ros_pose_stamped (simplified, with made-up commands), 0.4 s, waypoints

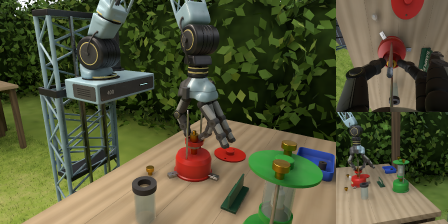R 564 -72 139, -1 0 -100, 100 -9 -1, 29, tips 0 -28 175, 30 107 171, 0 24 177, -30 116 164. Camera 876 -686 426, -53 79 -31, 83 56 0
pose: {position: {x: 0.5637, y: -0.0719, z: 0.1395}, orientation: {x: -0.738, y: -0.674, z: 0.003, w: 0.001}}
gripper: {position: 0.0290}
thumb: {thumb_x: 0.0000, thumb_y: -0.0282, thumb_z: 0.1749}
index: {index_x: 0.0303, index_y: 0.1074, index_z: 0.1706}
middle: {middle_x: 0.0000, middle_y: 0.0242, middle_z: 0.1770}
ring: {ring_x: -0.0303, ring_y: 0.1158, ring_z: 0.1639}

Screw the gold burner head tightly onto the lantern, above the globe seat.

pose: {position: {x: 0.5635, y: -0.0720, z: 0.1398}, orientation: {x: -0.407, y: -0.913, z: 0.000, w: 0.002}}
gripper: {position: 0.0252}
thumb: {thumb_x: 0.0000, thumb_y: -0.0252, thumb_z: 0.1754}
index: {index_x: 0.0303, index_y: 0.1245, index_z: 0.1568}
middle: {middle_x: 0.0000, middle_y: 0.0214, middle_z: 0.1777}
ring: {ring_x: -0.0303, ring_y: 0.1251, ring_z: 0.1564}
